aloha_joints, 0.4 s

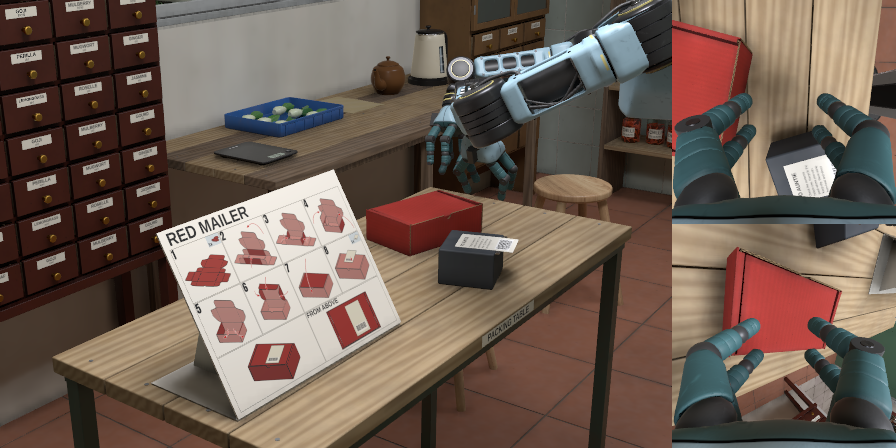R joints 42 49 -50 74 96 -74 -67, 517 -251 150, 2 56 -83, 24 80 55, 45, tips 18 -30 131, 19 31 131, -19 30 131, -19 -31 131. L joints 61 12 -88 90 72 -66 59, 385 -107 153, -8 -37 -93, -96 28 -3, 61, tips 19 39 131, 19 -38 131, -19 -39 131, -19 39 131. Torso joints 814. Base. Camera 2 1788 739, 34 -88 -33, -94 -35 -1
[1.071, 0.211, -1.528, 1.562, 1.252, -1.152, 1.026, 0.55, 0.019, 0.039, 0.131, 0.019, -0.038, 0.131, -0.019, -0.039, 0.131, -0.019, 0.039, 0.131, 0.732, 0.859, -0.869, 1.286, 1.667, -1.285, -1.177, 0.40, 0.018, -0.030, 0.131, 0.019, 0.031, 0.131, -0.019, 0.030, 0.131, -0.019, -0.031, 0.131, 0.814, 0.000, 0.000, 0.000]

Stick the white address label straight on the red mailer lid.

[1.088, 0.281, -1.621, 1.790, 0.990, -1.211, 1.339, 0.42, 0.019, 0.033, 0.131, 0.019, -0.031, 0.130, -0.019, -0.031, 0.131, -0.019, 0.031, 0.130, 0.731, 0.861, -0.869, 1.290, 1.667, -1.284, -1.175, 0.40, 0.019, -0.030, 0.131, 0.019, 0.031, 0.131, -0.019, 0.031, 0.131, -0.019, -0.031, 0.131, 0.814, 0.000, 0.000, 0.000]
